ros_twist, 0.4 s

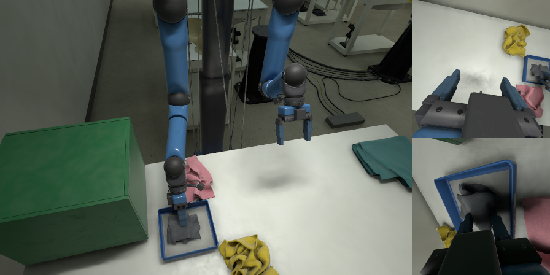R 545 -287 862, 53 0 -85, -85 0 -53, 42. L 464 145 1140, 52 -1 -85, -1 -100 0, 94. Base. Camera 930 -285 1731, -67 15 -73, 22 98 1

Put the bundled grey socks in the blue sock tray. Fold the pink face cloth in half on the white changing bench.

right_twist: {linear: {x: -0.054, y: 0.001, z: 0.087}, angular: {x: 0.00, y: 0.00, z: 0.00}}
right_gripper: {position: 0.042}
left_twist: {linear: {x: 0.000, y: 0.000, z: 0.000}, angular: {x: 0.00, y: 0.00, z: 0.00}}
left_gripper: {position: 0.094}
cmd_vel: {linear: {x: 0.000, y: 0.000}, angular: {z: 0.000}}
